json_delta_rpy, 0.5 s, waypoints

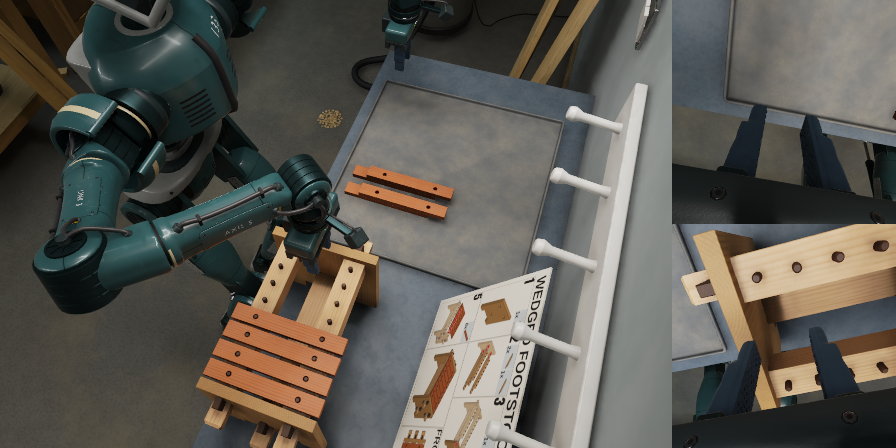R 428 -229 1053, 1 -1 -100, 1 -100 1, 42. L 401 322 997, 0 1 -100, -3 -100 -1, 30. Base. Camera 663 -594 1863, -24 46 -86, 93 37 -7

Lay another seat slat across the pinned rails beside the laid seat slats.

{"right": {"position": {"x": 21.7, "y": 168.5, "z": -13.2}, "rotation": {"roll": 0.6, "pitch": 0.2, "yaw": -1.0}}, "left": {"position": {"x": 0.1, "y": 0.1, "z": 0.0}, "rotation": {"roll": -0.1, "pitch": 0.0, "yaw": 0.0}}}
